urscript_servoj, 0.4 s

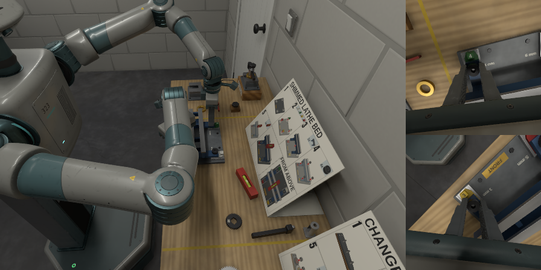R joints 87 18 -89 113 -93 91 -33, 495 -4 50, 0 0 -100, 79 61 0, 25. L joints 107 30 -119 97 -77 69 55, 631 165 51, 0 0 -100, -10 -99 0, 25. Torso joints 632. Base. Camera 545 -615 769, 4 69 -72, 100 -7 0
servoj([1.5181, 0.3182, -1.5558, 1.9777, -1.6219, 1.5900, -0.5677]) # right
rq_move(206) # right
servoj([1.8701, 0.5159, -2.0723, 1.6875, -1.3389, 1.2023, 0.9580]) # left
rq_move(205) # left
set_torso([0.632])
set_base([0.000, 0.000, 0.0000])

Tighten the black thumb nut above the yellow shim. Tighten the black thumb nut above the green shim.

servoj([1.4964, 0.3178, -1.5303, 1.9766, -1.6318, 1.6159, 0.4328]) # right
rq_move(254) # right
servoj([1.8262, 0.5376, -2.0019, 1.6925, -1.3882, 1.2478, -0.0140]) # left
rq_move(255) # left
set_base([0.000, 0.000, -0.0005])
